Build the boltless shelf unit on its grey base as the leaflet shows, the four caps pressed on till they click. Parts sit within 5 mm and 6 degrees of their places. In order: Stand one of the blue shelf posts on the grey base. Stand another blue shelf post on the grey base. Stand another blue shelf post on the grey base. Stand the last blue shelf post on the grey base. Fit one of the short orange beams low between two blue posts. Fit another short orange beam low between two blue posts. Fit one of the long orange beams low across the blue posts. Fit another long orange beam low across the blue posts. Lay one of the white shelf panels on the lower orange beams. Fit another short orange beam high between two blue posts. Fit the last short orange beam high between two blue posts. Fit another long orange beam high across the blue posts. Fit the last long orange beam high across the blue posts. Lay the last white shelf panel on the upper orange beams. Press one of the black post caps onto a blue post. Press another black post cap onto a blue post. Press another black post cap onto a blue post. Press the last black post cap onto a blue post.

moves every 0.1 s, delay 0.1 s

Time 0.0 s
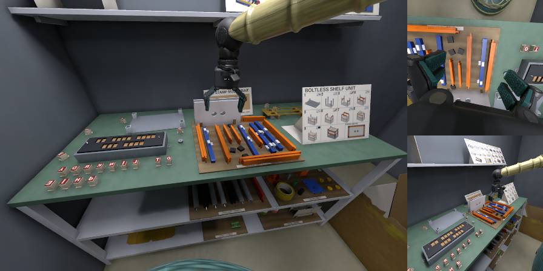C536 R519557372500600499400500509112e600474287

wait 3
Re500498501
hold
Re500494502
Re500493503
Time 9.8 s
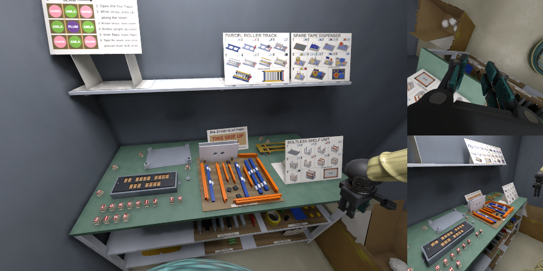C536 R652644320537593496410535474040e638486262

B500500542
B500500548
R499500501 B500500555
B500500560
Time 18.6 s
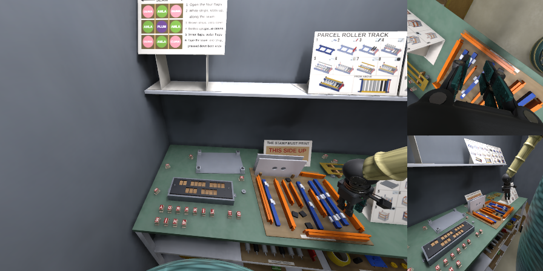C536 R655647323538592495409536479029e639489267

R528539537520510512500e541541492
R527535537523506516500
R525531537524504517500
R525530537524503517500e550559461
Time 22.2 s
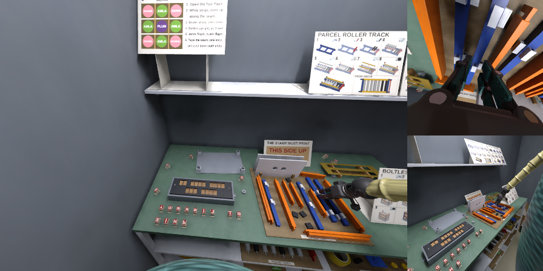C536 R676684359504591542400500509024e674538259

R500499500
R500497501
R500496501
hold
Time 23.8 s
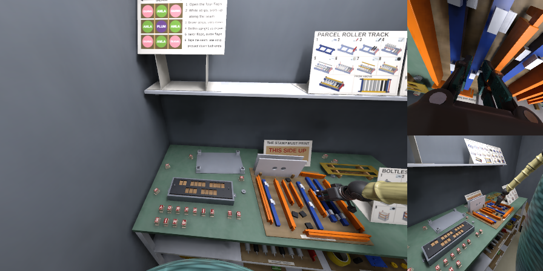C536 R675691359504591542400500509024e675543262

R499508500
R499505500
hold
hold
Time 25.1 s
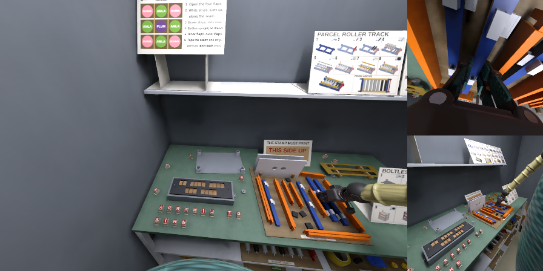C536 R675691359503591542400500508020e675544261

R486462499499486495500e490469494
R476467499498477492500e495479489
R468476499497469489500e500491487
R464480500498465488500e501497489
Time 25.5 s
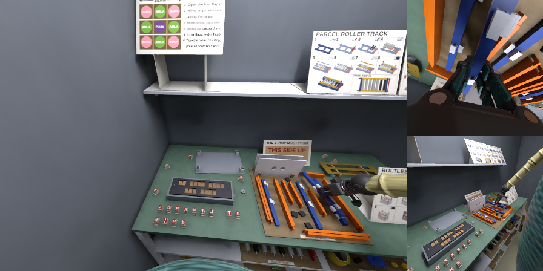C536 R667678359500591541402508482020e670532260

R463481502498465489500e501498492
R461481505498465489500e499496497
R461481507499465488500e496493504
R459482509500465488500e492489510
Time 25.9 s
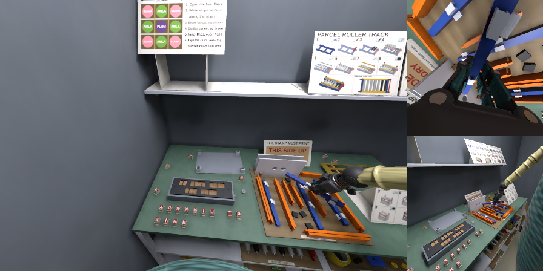C536 R653669360496593537427522436020e671528258

R457481512500465488500e488486517
R452481516500465487500e483483525
R448480520501465487500e478481531
R445480524502466487500e473479536
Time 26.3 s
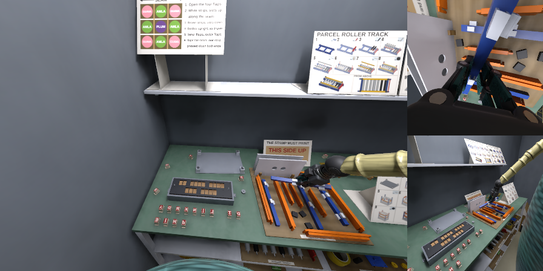C536 R633662366495594534474532409020e664522265

R443479527502466486500e468478540
R442480530503467486500e463478543
R442482532504469487500e460480542
R443484533504472488500e459483540
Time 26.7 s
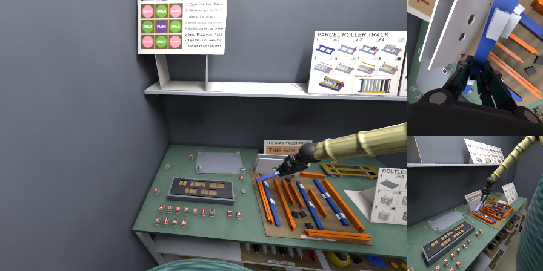C536 R610654378497594535528535410020e651512283

R443484535505474489500e457485539
R444485537506477490500e457488538
R444487538507479490500e458492536
R445489538508481491500e459497534
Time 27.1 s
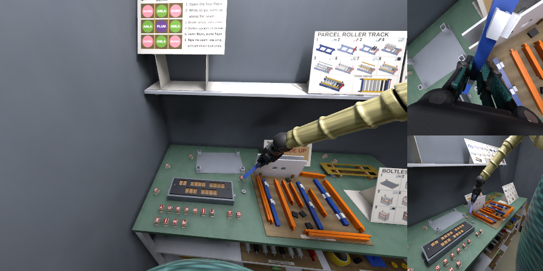C536 R585648393499591541564532430020e632505301

R445491539509483491500e461501533
R444492540509484491500e463506532
R444492540510485491500
R444494539511486491500
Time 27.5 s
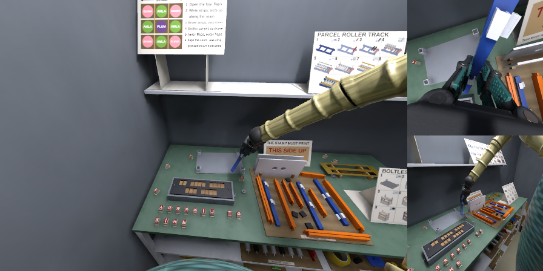C536 R561645410500586551584528453020e614505316

R444494539512488491500
R444495538513489491500e465518529
R443496538513490490500e463520529
R444498538514491490500
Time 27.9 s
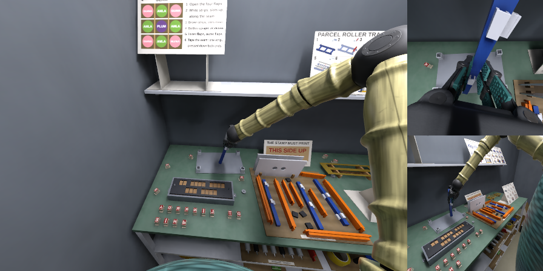C536 R537643426501576565594521474020e596510328

R443499537515491491500
R443499536515492491500
R443499537516493491500e451528523
R443500536517494491500e452532521
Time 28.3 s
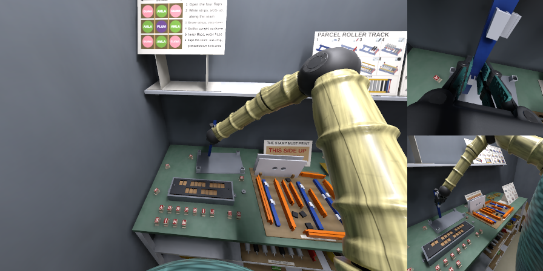C536 R512643442502562579599510490020e576519340

R447503533517495492500e452534519
R461511524513496494500e463533516
R478518514508498497500
R493515507
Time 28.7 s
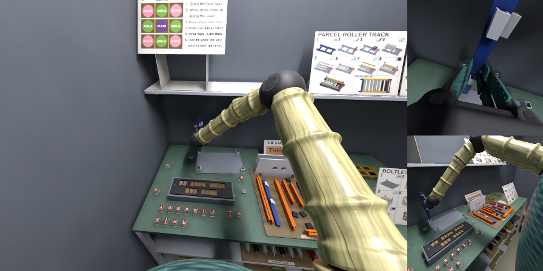C536 R492647454502545589600500498020e557533348

R501506503502500500500
R503500501
hold
R501499500
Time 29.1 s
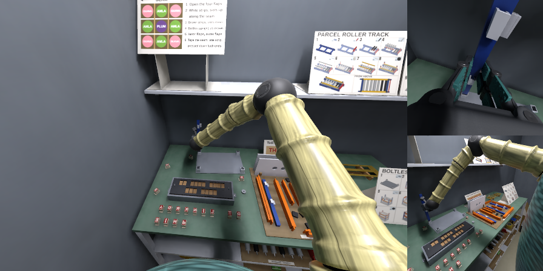C536 R491650455501543590600500499020e553538350

R501500500
hold
R501499500
hold
hold
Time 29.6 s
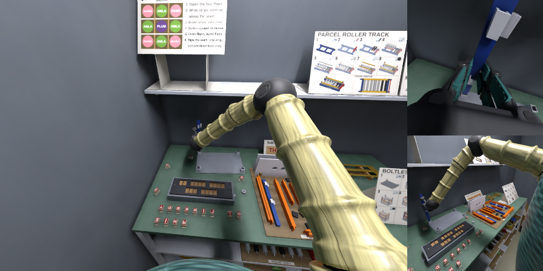C536 R491650455502543590600500498020e553538350

hold
R500498500
R499498500
hold
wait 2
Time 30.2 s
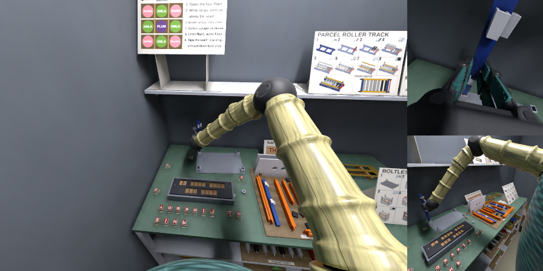C536 R491650455502543590600500498020e553538350

R500501500
R500503501
R501504501
R501505501500501500500
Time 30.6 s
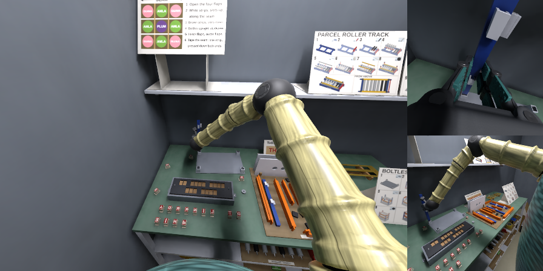C536 R491651456502543590600500498020e553539350

R501505500
R500505499
R500505499
R500506500
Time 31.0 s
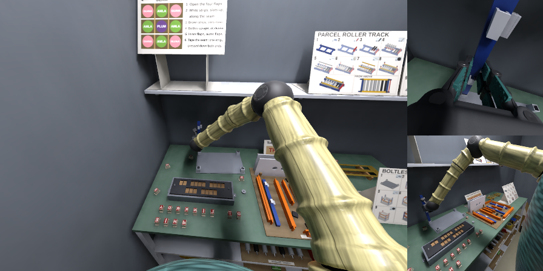C536 R491653456502543590600500497020e553540351

R500505500
R500505500
R500504500
R500505499
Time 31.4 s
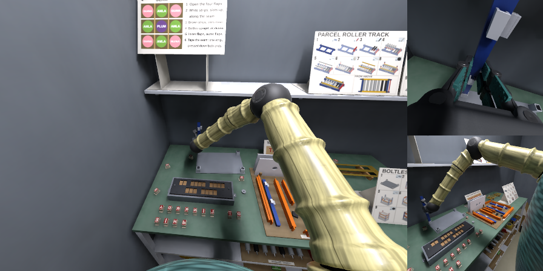C536 R491656456502543590600500497020e552542351

R499505499
R499505500e503507502
R500505500e504507502
R500505499e501504501
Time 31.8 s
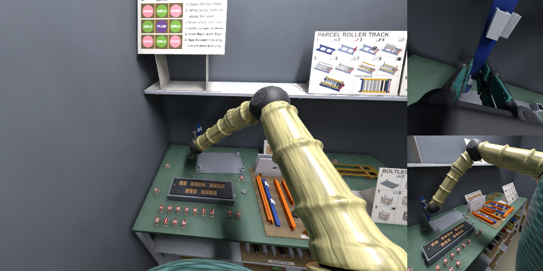C536 R491658456503543590600500497020e552544352

R500505499
R500505500
R500505500
R500505500
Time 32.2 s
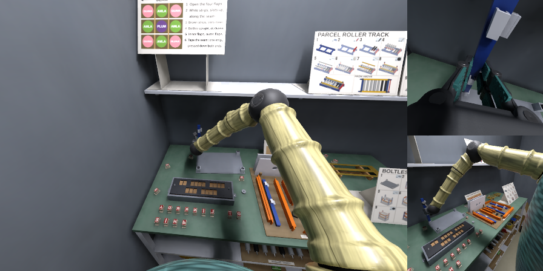C536 R491661456502543590600500497020e552546352

R500504499
hold
hold
hold
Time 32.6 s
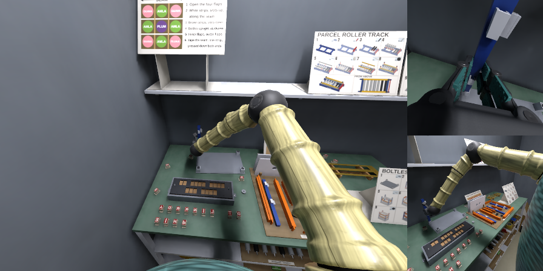C536 R491662456502542591600500497020e552548353

R499501500499500500518
R499500500
R500499500
hold
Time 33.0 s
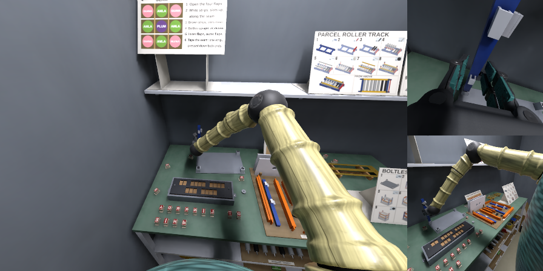C536 R491662456502543590600500497038e552548353

hold
hold
hold
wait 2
R500494489
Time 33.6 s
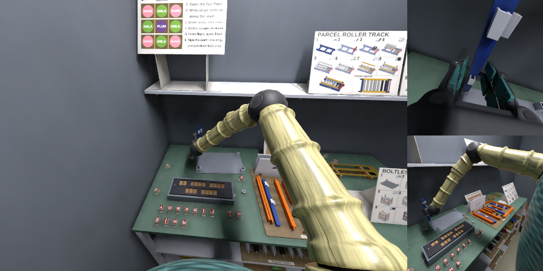C536 R491662456502543590600500497038e552547353

R501490478
R508488469497501499500e510476493
R520491464492502497494e514470490
R536497461486504495500e517464487
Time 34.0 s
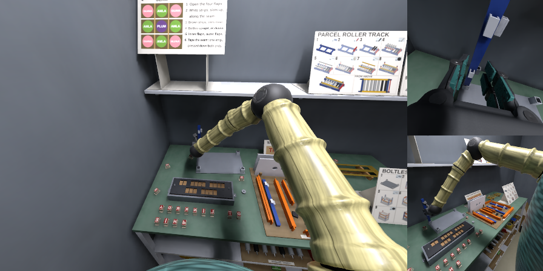C536 R493659448503545589600499497038e554541351

R549503460482505493490e517462485
R554506460480506493500e517462483
R555508459478506494497e516466483
R556509459477505495500e516469483
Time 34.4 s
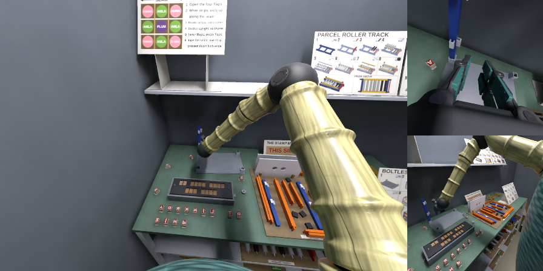C536 R514660429514566574599488491025e564523343

R556510459478505496500e515472484
R556511459478505497500e518478485
R555511458477505498500e524483487
R555510459476504500500e536490488
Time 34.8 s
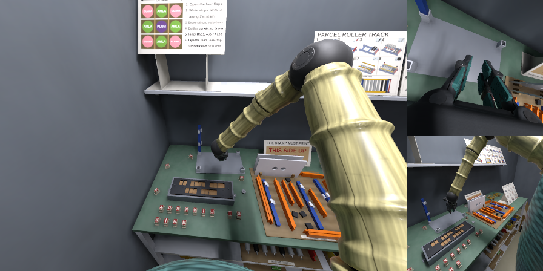C536 R535664413521582552598481490024e570515338

R555510459476503501500e552499488
R556511459476503503500e569509486
R555511459476503505500e580518483
R554510459476503507500e582525480
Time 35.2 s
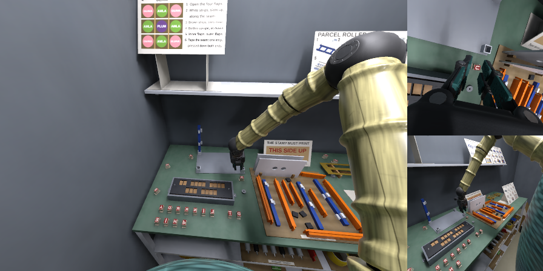C536 R558668396521595521598480492024e591513333

R553508459476503507500e577528477
R553507458476503508500e572531474
R552506458475503509500e566533472
R551509460476503510500
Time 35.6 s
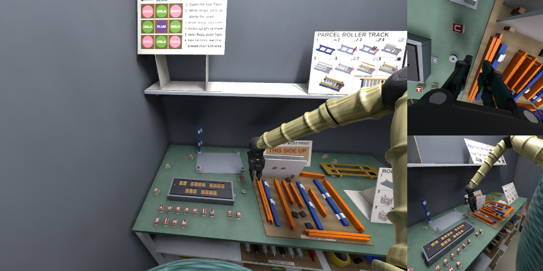C536 R580671378511599487599488494024e623524323

R547513463478503510500
R532521476485502507500
R514528489493500503500
R503522496497500500500
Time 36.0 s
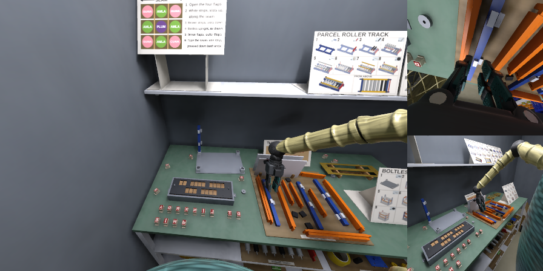C536 R598679364496591459600501492024e641540316

R500510499
R500502500
hold
R499500500
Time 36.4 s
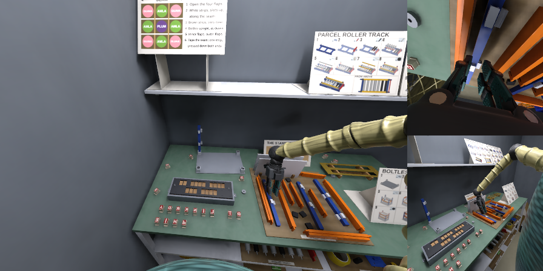C536 R600683363497590457600500492024e642542317

hold
hold
hold
R499503499
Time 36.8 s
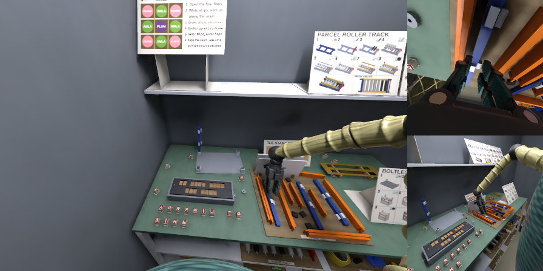C536 R599683363497590457600500492024e641542317

R498507499
R497510500
R498510500
R499509499
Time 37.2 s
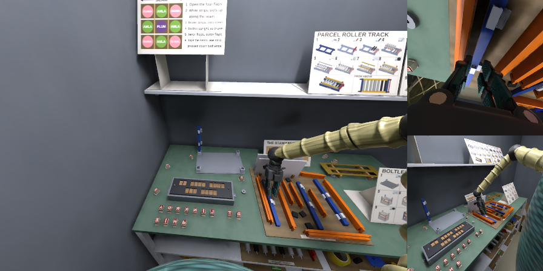C536 R599686363497590457600500492024e641544318

R500509499
R500510500
R500510500
R499509500
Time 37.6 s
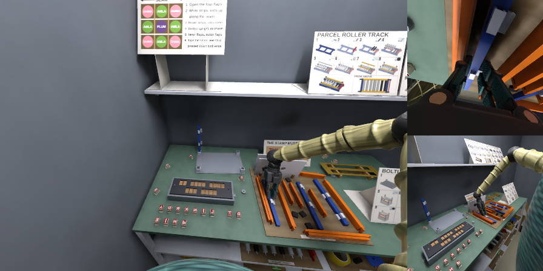C536 R599690363497590457600500492024e640546320

R499508500e502508501
R500505500e503506499
Re502503499
R499500500
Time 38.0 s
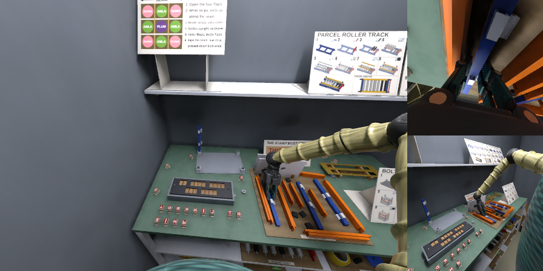C536 R599693363497590457600500492024e640549321

R499500500500499501484
R499500500
R499500500500500500500
hold
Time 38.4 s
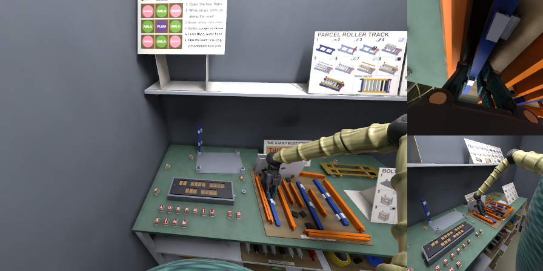C536 R599694363496590457600501493020e640550320

hold
hold
R500489500
R499476500
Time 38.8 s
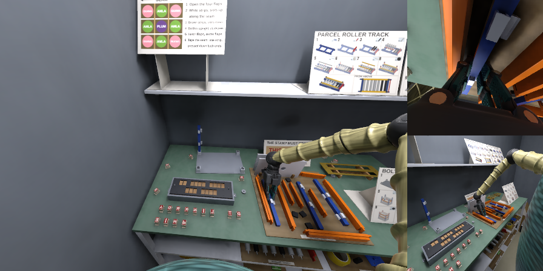C536 R599694363496590457600500493020e640550321

R497462501500503499500
R494455502499507499500
R485460506497517497500
R477472510495526495500
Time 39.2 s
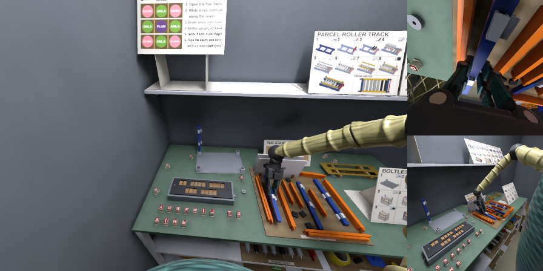C536 R598680364495591458599500488020e642540316

R472482514494532494500
R471488515493535495500
R471490514493536495500
R471491514493535494500
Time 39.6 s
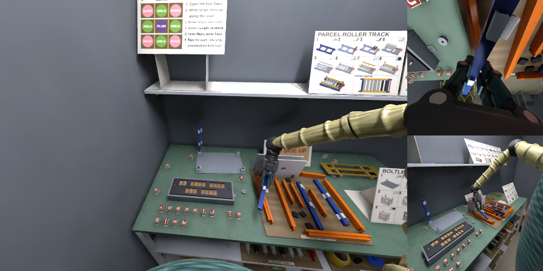C536 R587671369482588455584489446020e636535318

R469491515492535494500
R469491515491535495500
R469490516490535495500
R470490515489534495500
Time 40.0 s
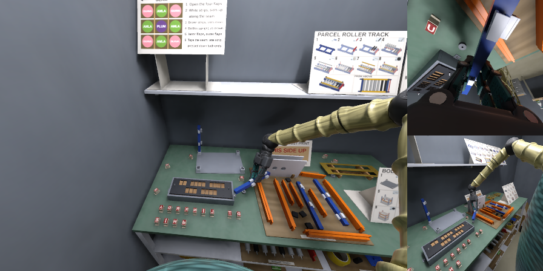C536 R574667375467584458544474414020e630533322

R470490515488534495500
R470490515487533495500
R470489515486533495500
R470489515485533495500
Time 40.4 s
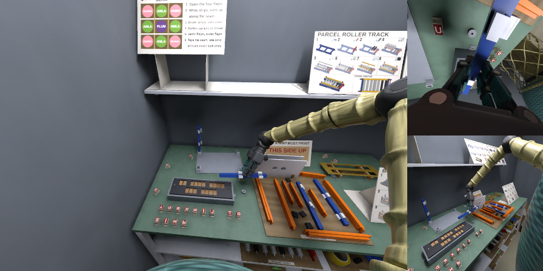C536 R561663382454580463496456410020e622530326

R470489515484533496500
R469490515483532496500
R470490515482531497500
R470490515480530498500
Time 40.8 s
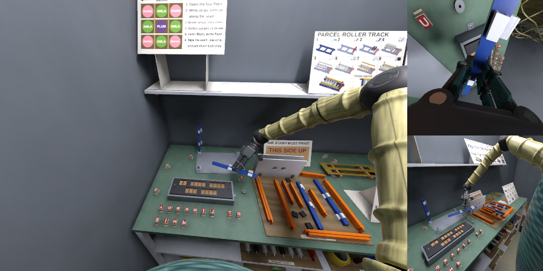C536 R548658388443576469453439436020e613527330

R470490515479529499500
R470491515478529499500
R470491515477529500500
R470490515477528501500
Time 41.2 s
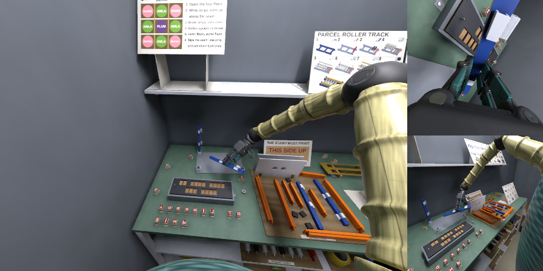C536 R535654395433569474433428483020e604526334

R470490515476527501500
R471491514476526501500
R469491514474526502500
R470491514474526502500
